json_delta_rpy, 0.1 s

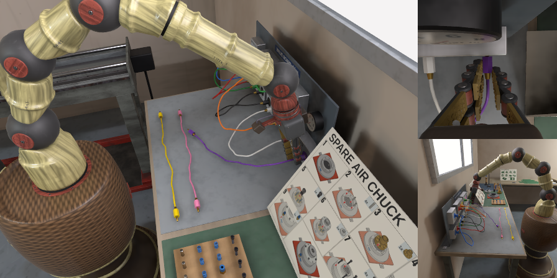R 684 -305 859, 23 -4 -97, -18 -98 0, 13. Base. Camera 256 -801 1506, 24 71 -66, 91 -40 -9

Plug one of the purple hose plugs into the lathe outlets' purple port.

{"arm": {"position": {"x": -0.3, "y": 0.0, "z": -0.4}, "rotation": {"roll": 1.1, "pitch": -0.1, "yaw": 0.0}, "grip": 0.00}}
